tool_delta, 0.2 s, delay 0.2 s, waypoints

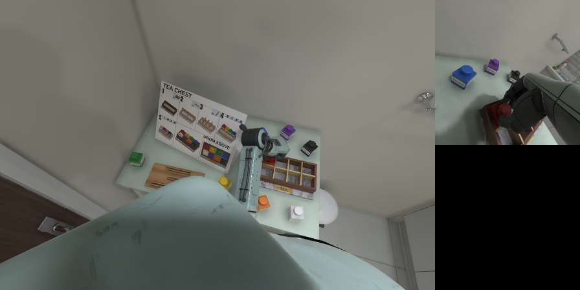R 233 802 465, 2 100 1, 93 -2 38, 26, tips 19 35 149, 30 80 150, 8 79 150, -13 52 68. Base. Head 62 57. Camera 893, 0 84 55, 100 0 0

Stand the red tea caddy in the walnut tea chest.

R499500504499500498485t500509498i499496499m500495498r500500500 B500500500 E500500
